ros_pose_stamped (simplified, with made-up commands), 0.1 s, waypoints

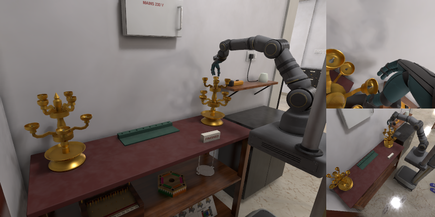R 625 -45 334, -5 -13 -99, 96 -26 -2, 48, tips 13 9 104, 20 69 105, 6 70 106. Base. Camera -303 977 523, 80 -51 -32, -53 -85 1
pose: {position: {x: 0.6247, y: -0.0446, z: 0.3342}, orientation: {x: 0.792, y: 0.606, z: -0.062, w: 0.036}}
gripper: {position: 0.0475}
thumb: {thumb_x: 0.0128, thumb_y: 0.0094, thumb_z: 0.1044}
index: {index_x: 0.0200, index_y: 0.0695, index_z: 0.1054}
middle: {middle_x: 0.0057, middle_y: 0.0697, middle_z: 0.1056}
base: {forward: 0.0000, left: 0.0000, turn_left: 0.000}

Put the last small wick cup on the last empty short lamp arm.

pose: {position: {x: 0.6171, y: -0.0439, z: 0.3408}, orientation: {x: 0.792, y: 0.606, z: -0.062, w: 0.036}}
gripper: {position: 0.0477}
thumb: {thumb_x: 0.0129, thumb_y: 0.0092, thumb_z: 0.1044}
index: {index_x: 0.0197, index_y: 0.0691, index_z: 0.1054}
middle: {middle_x: 0.0056, middle_y: 0.0699, middle_z: 0.1056}
base: {forward: 0.0000, left: -0.0007, turn_left: 0.000}
